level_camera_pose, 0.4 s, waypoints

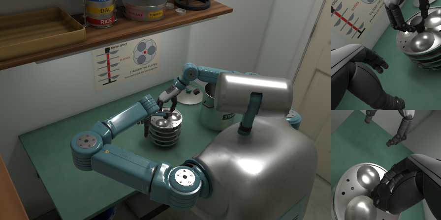R 57 864 1079, 1 100 1, -94 1 -33, 27, tips 15 27 124, 21 69 125, 4 69 124. L -43 849 948, 0 100 0, 30 0 -95, 70, tips 15 -5 124, 21 -89 126, 4 -89 125. Base. Camera 1042, 4 62 78, 100 -6 0
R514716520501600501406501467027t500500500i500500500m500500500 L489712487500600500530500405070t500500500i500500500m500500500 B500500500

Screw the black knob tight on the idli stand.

R514717520501600499408501539012t502518496i499488497m501495499 Li500499500m500501500
